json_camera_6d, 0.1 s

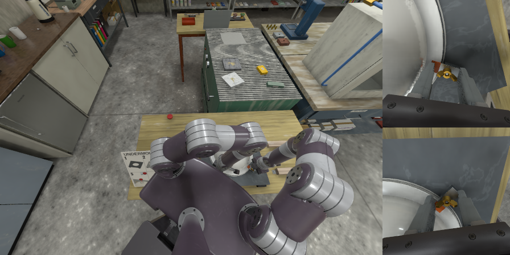R 413 274 851, 0 49 87, 20 85 -48, 43. L 176 282 845, 0 50 87, -57 71 -41, 43. Base. Head 34 60. Camera 952, 0 -50 -87
{"right": {"position": [0.413, 0.274, 0.851], "rotation": [0.979, -0.181, 0.097, 0.205, 0.852, -0.482], "gripper": 0.043}, "left": {"position": [0.176, 0.282, 0.845], "rotation": [0.820, 0.496, -0.285, -0.572, 0.712, -0.406], "gripper": 0.043}, "base": [0.000, 0.000, 0.000], "head": [0.600, 1.052]}

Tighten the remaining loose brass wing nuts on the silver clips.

{"right": {"position": [0.414, 0.273, 0.851], "rotation": [0.779, -0.546, 0.307, 0.627, 0.678, -0.383], "gripper": 0.043}, "left": {"position": [0.176, 0.282, 0.846], "rotation": [0.990, 0.119, -0.069, -0.138, 0.860, -0.492], "gripper": 0.043}, "base": [0.000, 0.000, 0.000], "head": [0.598, 1.052]}
